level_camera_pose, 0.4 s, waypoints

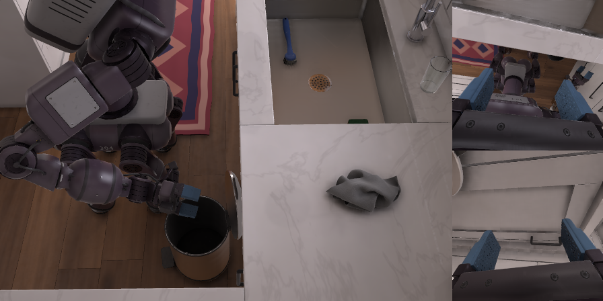R -111 1242 580, 97 13 -22, 15 -99 7, 94. L 73 782 1043, 0 100 0, 1 0 -100, 94. Camera 1971, -1 85 52, 100 1 0
R472810395597513478515401507094 L518696511500600500501500400094

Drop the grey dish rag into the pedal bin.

R475781371584511447502402482094 L518695511
